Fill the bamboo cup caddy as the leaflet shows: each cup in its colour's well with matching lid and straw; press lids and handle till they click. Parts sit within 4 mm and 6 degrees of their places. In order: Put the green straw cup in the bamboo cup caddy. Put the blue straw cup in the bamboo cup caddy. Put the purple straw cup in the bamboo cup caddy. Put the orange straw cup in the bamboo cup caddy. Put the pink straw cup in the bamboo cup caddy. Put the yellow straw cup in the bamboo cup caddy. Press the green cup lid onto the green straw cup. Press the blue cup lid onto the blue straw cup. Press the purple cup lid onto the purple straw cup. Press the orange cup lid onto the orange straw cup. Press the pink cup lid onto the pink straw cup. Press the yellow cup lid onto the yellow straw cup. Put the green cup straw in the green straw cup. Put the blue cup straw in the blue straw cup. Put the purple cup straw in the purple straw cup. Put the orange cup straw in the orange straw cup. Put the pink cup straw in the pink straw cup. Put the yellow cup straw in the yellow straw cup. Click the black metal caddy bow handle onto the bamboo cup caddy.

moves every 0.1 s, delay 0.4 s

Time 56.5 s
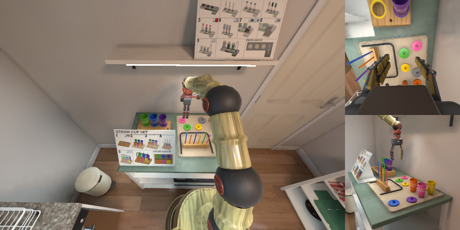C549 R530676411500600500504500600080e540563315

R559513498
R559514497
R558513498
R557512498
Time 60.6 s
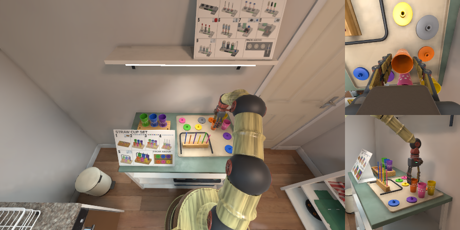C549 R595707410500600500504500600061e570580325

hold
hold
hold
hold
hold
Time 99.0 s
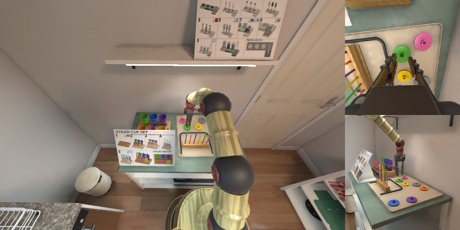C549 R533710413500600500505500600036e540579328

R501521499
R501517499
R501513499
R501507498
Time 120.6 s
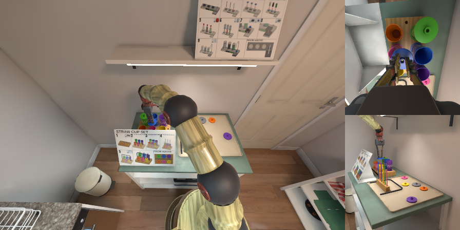C548 R456680396500600500505500600016e506569312

hold
R502500510505500500500
R502502522510500500500
R502504529513500500500
R502504530513500500500
R502503525510500500500
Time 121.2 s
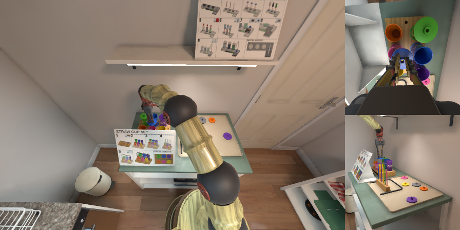C548 R456680397500600502505498600016e506569312

R502502520507500500500
R501501514
R501500510501500500500
R501499506496500500500
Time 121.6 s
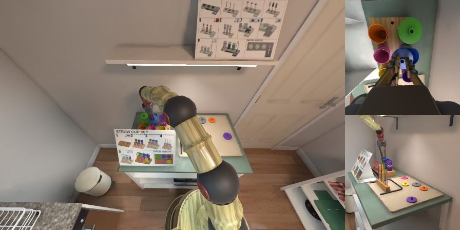C549 R457682408501599517505483598016e506571313

R502500503492500500500
R501501502489500501500
R502502502489500501500
R502501501491500501500
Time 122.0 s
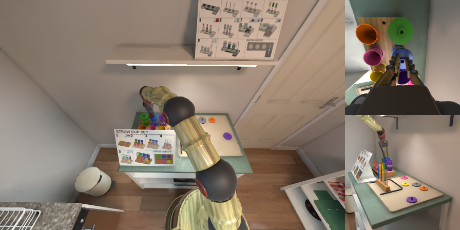C549 R457683413501598519505481598016e506573315

R502501500493500501500
R501504498
R501507498499500500500
R501511497
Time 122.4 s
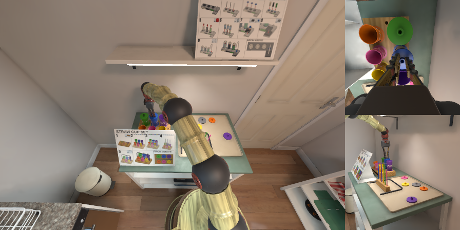C549 R457684414500600503505497600016e505582323

R501515497
R501516497
hold
hold
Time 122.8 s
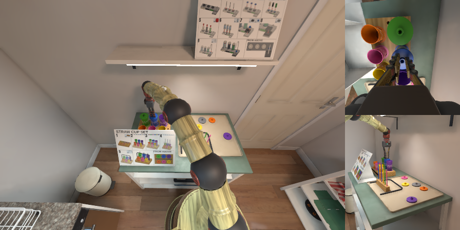C548 R456685415500600500505500600016e504584325

R502509497
R502505497
R502501497
R502497497500500500518
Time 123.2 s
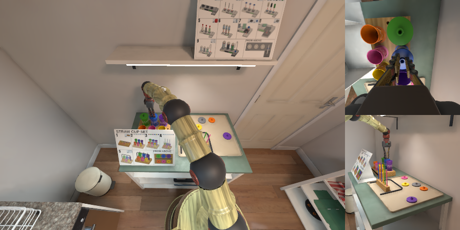C548 R456685416500600501505499600016e503585327

hold
hold
hold
hold
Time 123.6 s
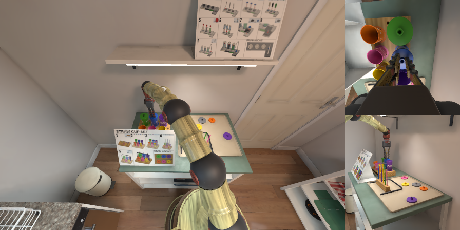C549 R456685415500600500505500600016e504584325

R501498498
hold
hold
R502484498
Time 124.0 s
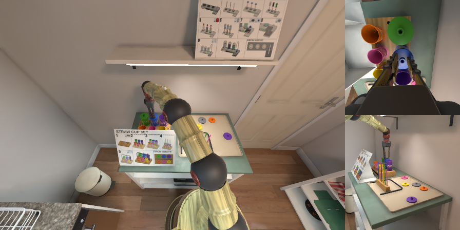C549 R457685414500600500505500600034e504584324

R506470498
R519461496500500500503
R534468492
R548478491
R555489490
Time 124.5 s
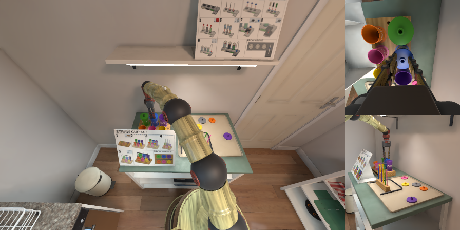C549 R457684414500600500505500600034e505583324

R559498489
R559503488
R558506488
R558508488
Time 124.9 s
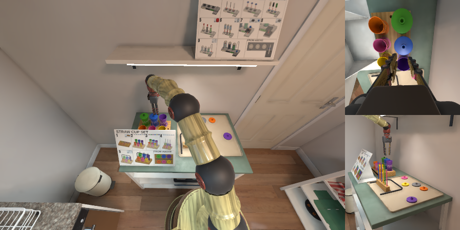C549 R468671412500600500505500600034e512573319

R558509489
R558510489
R558512489
R558513489
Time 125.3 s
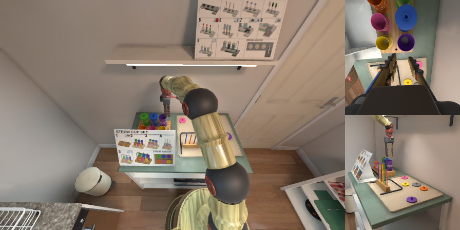C549 R494673408500600500505500600037e526563314

R557514489
R557514490
R557515489
R557515489
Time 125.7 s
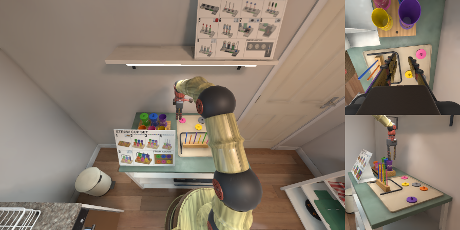C549 R514677405500600500505500600037e533561312

R556515490
R556516490
R557516490
R557516490
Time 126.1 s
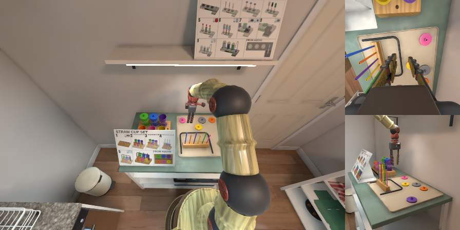C549 R539685400500600500505500600037e545560310

R556516490
R556516490
R556516491
R556516491500500500500
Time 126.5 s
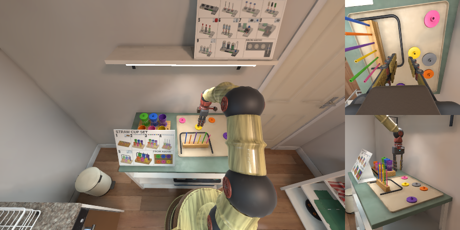C549 R558691397500600500505500600037e552561311

R556516490
R556514491
R556514492
R553513492
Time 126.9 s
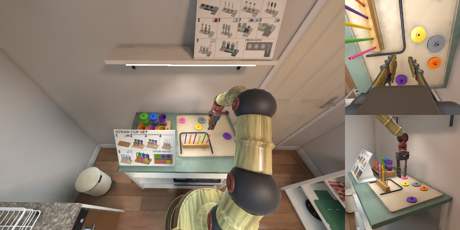C548 R583699394500600500505500600037e565566313

R547511493
R540508494
R530505496
R521503496
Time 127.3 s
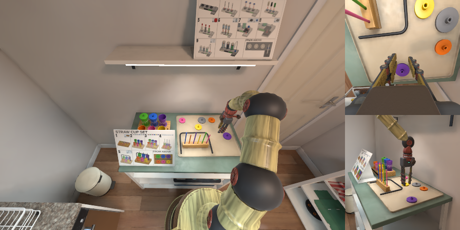C548 R603705391499600500505500600037e574570314

R510500498
hold
R499498499
hold
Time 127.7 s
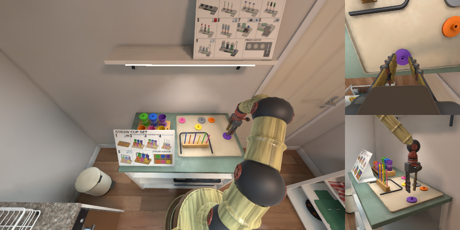C549 R620709389499600500505500600037e583575315

hold
hold
hold
R497498499
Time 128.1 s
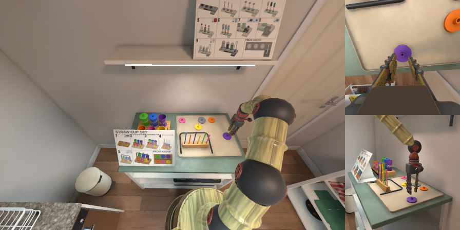C548 R623710389500600500505500600037e584575315

hold
R497498499
hold
hold
hold
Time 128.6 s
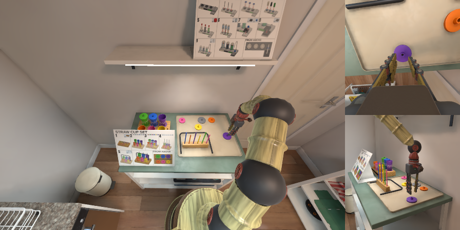C548 R622710389500600500505500600037e584575315

R499508499
R498517500
R498524499
R498522500
R499517499
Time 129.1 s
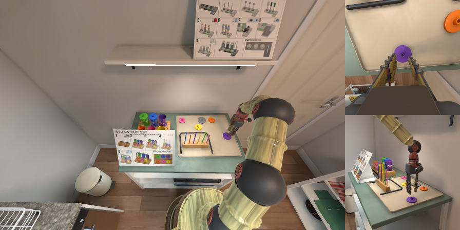C548 R622710389500600500505500600037e584575315

R499512499
R499505499
hold
hold
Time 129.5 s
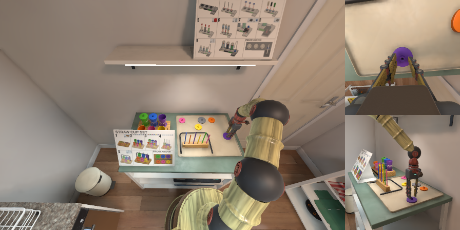C549 R622719389500600500505500600037e585580318

R499498499500500500463
hold
hold
hold
hold
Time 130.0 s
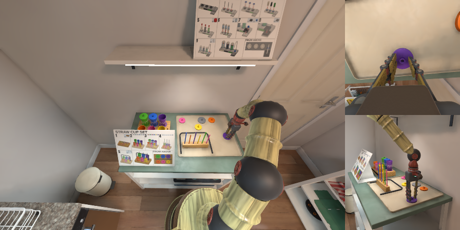C549 R622722389500600500505500600037e586582319

hold
hold
hold
hold
hold
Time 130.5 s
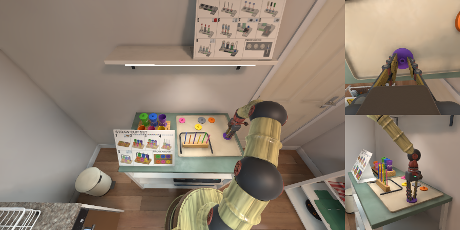C549 R622722389500600500505500600023e586582319

hold
hold
R499484499
R498469499
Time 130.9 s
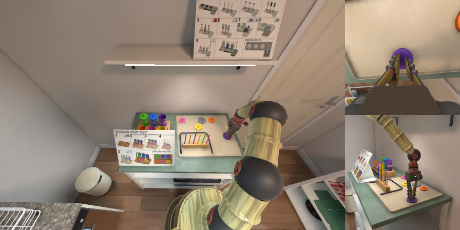C549 R622722389500600500505500600016e586582319

R491453500
R481450499
R468452500
R459459500
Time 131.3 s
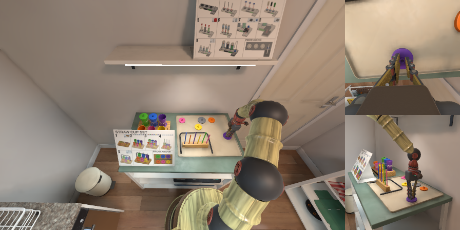C549 R622717388500600500505500600016e585579317

R452467499
R449472499
R446476499
R445479499500500500500
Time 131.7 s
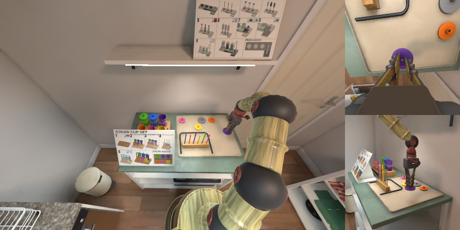C548 R613701389500600500505500600016e579570312

R444482499
R444484499
R443485499
R443487499
